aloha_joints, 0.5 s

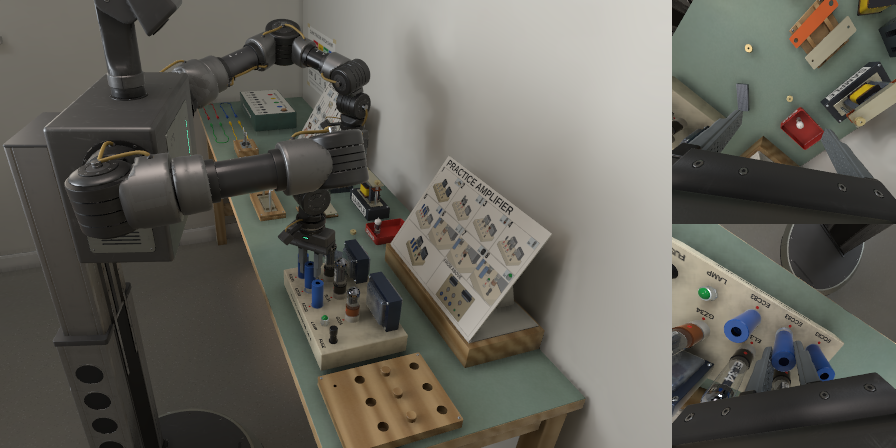R joints 96 -10 -114 101 -64 1 141, 402 40 120, 0 0 -100, -85 53 0, 28. L joints 110 46 -120 97 -74 12 97, 532 385 224, 0 0 -100, 67 74 0, 110. Torso joints 857. Base. Camera 353 -997 871, 9 85 -51, 100 -8 3
[1.927, 0.799, -2.095, 1.688, -1.283, 0.217, 1.693, 1.00, 1.673, -0.170, -1.997, 1.756, -1.119, 0.019, 2.468, 0.25, 0.857, 0.000, 0.000, 0.000]

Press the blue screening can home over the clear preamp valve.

[1.926, 0.799, -2.095, 1.688, -1.282, 0.216, 1.693, 1.00, 1.653, -0.176, -2.010, 1.739, -1.113, 0.006, 2.458, 0.00, 0.857, 0.000, 0.000, 0.000]
